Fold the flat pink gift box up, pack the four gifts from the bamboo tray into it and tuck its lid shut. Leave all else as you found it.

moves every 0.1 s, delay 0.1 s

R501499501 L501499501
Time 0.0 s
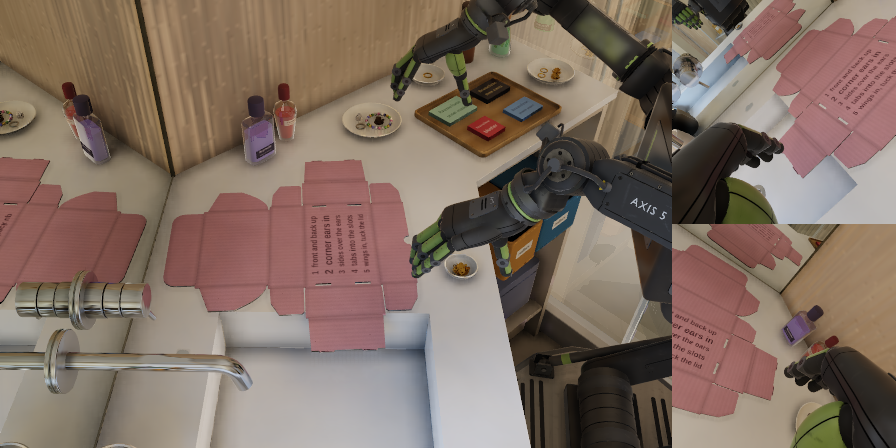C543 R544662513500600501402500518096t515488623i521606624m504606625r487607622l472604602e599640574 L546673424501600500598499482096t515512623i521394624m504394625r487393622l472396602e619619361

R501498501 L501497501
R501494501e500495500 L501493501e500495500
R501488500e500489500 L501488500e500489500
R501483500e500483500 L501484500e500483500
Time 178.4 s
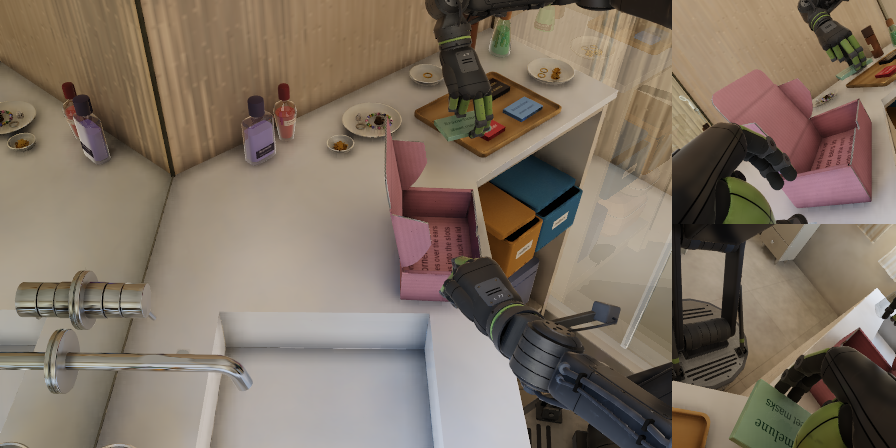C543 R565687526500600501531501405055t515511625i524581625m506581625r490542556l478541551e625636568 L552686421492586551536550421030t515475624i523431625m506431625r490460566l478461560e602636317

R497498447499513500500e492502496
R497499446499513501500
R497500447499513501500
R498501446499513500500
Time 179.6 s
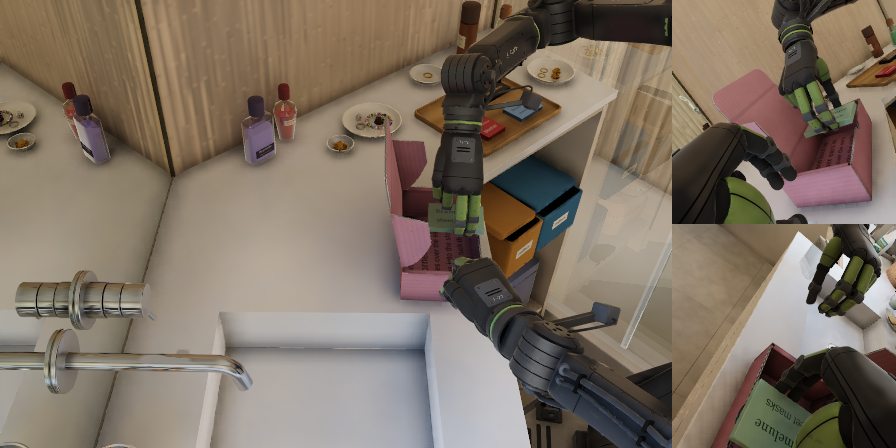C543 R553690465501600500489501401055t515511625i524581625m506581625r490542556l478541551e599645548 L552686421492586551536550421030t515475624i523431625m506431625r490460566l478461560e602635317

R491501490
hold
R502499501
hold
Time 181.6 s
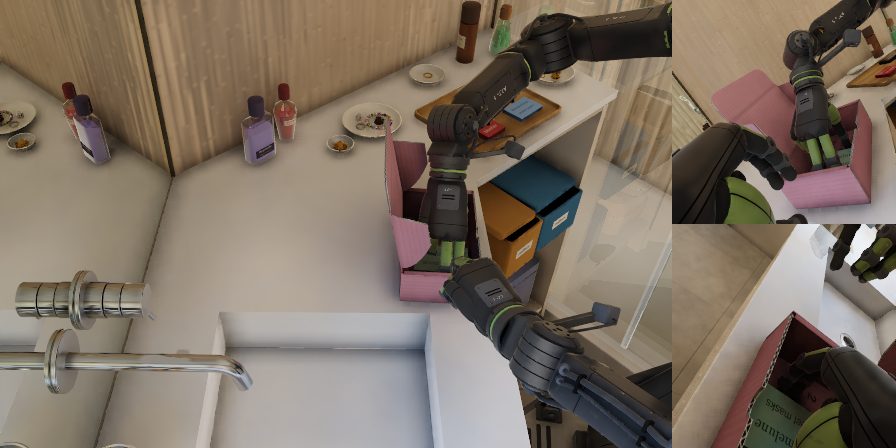C543 R550708463500600500489500401071t515504625i524589625m506590625r490540562l478539556e599653543 L552686421492586551536550421030t515475624i523431625m506431625r490460566l478461560e602636317

Rm500501501r500500502l501499503
Rr500500502l501500502
Rm500499500r500500502
R501498501r500500502l500501501
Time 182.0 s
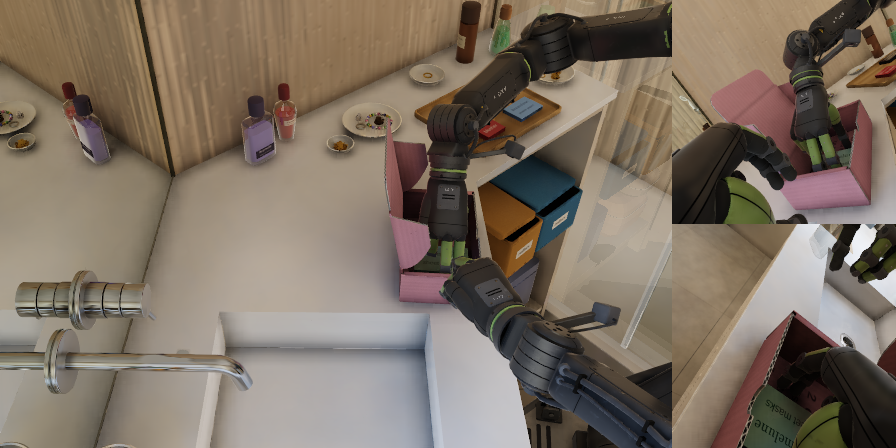C543 R550708463500600500489500401070t515505625i524588625m506591625r490540564l479539558e599653543 L552686421492586551536550421030t515475624i523431625m506431625r490460566l478461560e602636317

R501486501m499498500r500500502
R501471501m500498500l500500501
R501461501
R504458503
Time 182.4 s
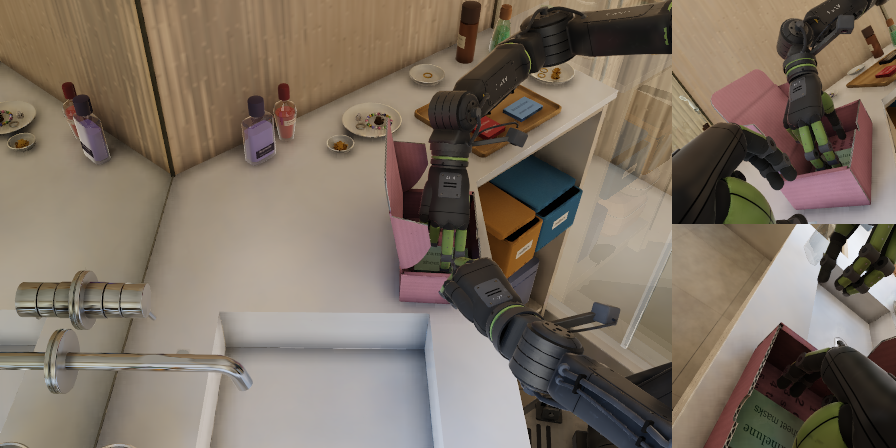C543 R550698463500600500489500401069t515505625i524588625m506589625r490540566l478539559e598649545 L552686421492586551536550421030t515475624i523431625m506431625r490460566l478461560e602636317

R515466516
R527479531500499500500e523484530
R531489542499497500500
R528495548500495500500i500499500
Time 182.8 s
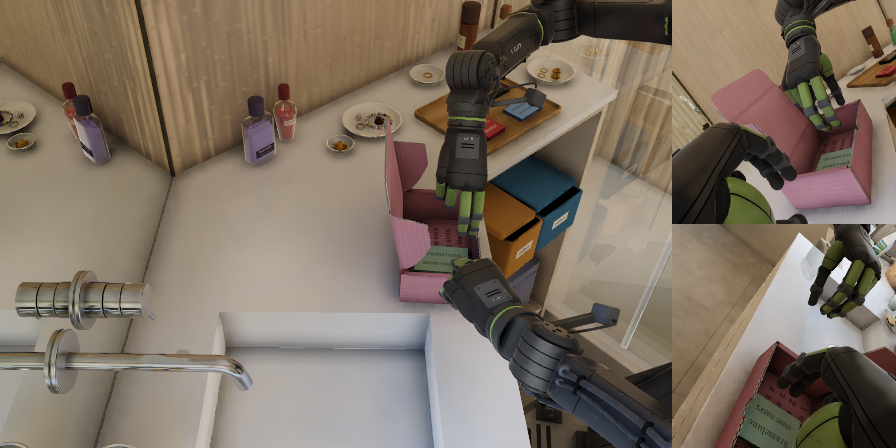C543 R560688474499600500491500400069t515505625i524588625m506589625r490540566l478539560e607642556 L552686421492586551536550421030t515475624i523431625m506431625r490460566l478461560e602635317

R521498551500493499500t500505500i499497500m500497500r500500499l501500499
R516498553500490499500t499500500i500499500m500499500r500500501l501500500
R514497554500489500500t500504500i500498500m500497500r500500499
R513498554500489500500t500499500i500501500m499500500r500500501
